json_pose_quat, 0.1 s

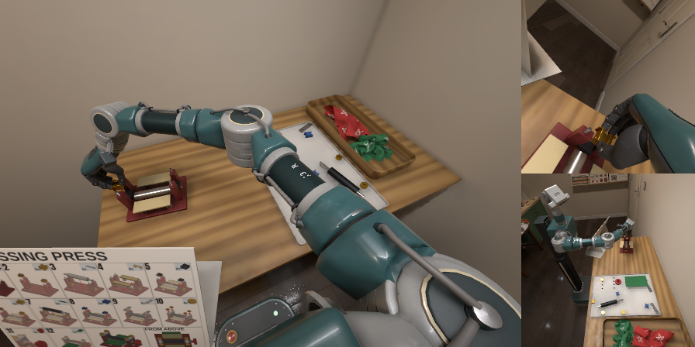R 592 240 921, 1 1 -100, 9 100 1, 15, tips 15 33 124, 20 63 126, 3 62 125, -11 69 123, -27 78 111. Base. Head -23 52. Camera 124 -30 1387, 57 -24 -79, -39 -92 0
{"arm": {"position": [0.592, 0.240, 0.921], "rotation": [0.007, 0.043, 0.999, 0.003], "gripper": 0.015, "thumb": [0.015, 0.033, 0.124], "index": [0.020, 0.063, 0.126], "middle": [0.003, 0.062, 0.125], "ring": [-0.011, 0.069, 0.123], "little": [-0.027, 0.078, 0.111]}, "base": [0.000, 0.000, 0.000], "head": [-0.399, 0.906]}

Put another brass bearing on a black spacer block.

{"arm": {"position": [0.591, 0.240, 0.919], "gripper": 0.001, "thumb": [0.016, 0.043, 0.121], "index": [0.020, 0.058, 0.124], "middle": [0.004, 0.058, 0.124], "ring": [-0.011, 0.068, 0.123]}}
